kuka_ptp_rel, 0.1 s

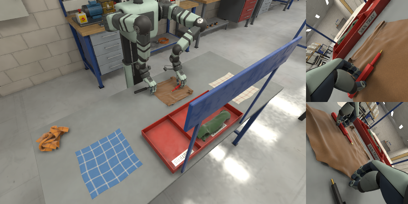R joints 106 -9 14 126 20 57 7, 377 -117 13, 2 -5 -100, 97 24 0, 4, tips 12 31 105, 18 47 105, 4 48 105, -11 48 102. L joints 85 20 59 109 59 52 -1, 448 85 17, 0 -1 -100, -100 -5 0, 16, tips 13 -24 105, 17 -53 106, 4 -52 106, -11 -49 102. Torso joints 836. Base. Camera 1082 -582 770, -58 39 -72, 57 82 -1

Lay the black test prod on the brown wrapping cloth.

R: PTP_REL {A1 0.68, A2 0.09, A3 0.78, A4 0.63, A5 1.60, A6 -0.24, A7 1.57}
R: GRIP(11.5)
R: SET_thumb({thumb_x 0.0, thumb_y -4.0, thumb_z 0.0})
R: SET_index({index_x 0.0, index_y 4.1, index_z 0.0})
R: SET_middle({middle_x 0.0, middle_y 4.4, middle_z 0.1})
R: SET_ring({ring_x 0.0, ring_y 3.0, ring_z 0.0})
L: GRIP(1.5)
L: SET_thumb({thumb_x 0.0, thumb_y 4.0, thumb_z 1.0})
L: SET_index({index_x -0.2, index_y -3.4, index_z 1.2})
L: SET_middle({middle_x -0.2, middle_y -2.0, middle_z 1.0})
